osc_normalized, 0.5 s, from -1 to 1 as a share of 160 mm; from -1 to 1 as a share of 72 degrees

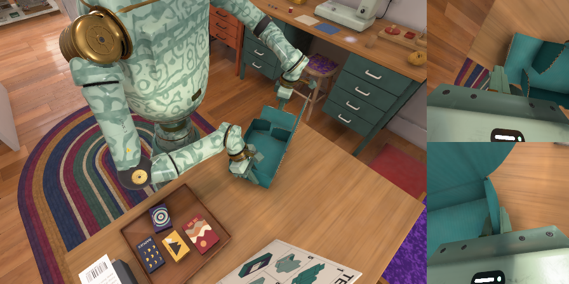R 454 -103 27, 56 2 -83, 3 -100 -1, 10. L 411 229 82, 1 1 -100, 6 -100 -1, 0. Base. Camera 524 -514 746, -31 52 -79, 86 51 0

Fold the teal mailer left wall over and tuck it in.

[0.000, 0.000, 0.000, 0.000, 0.000, 0.000, 0.85, -0.058, -0.199, 0.014, -0.059, -0.002, -0.003, 0.99, 0.000, 0.000, 0.000]
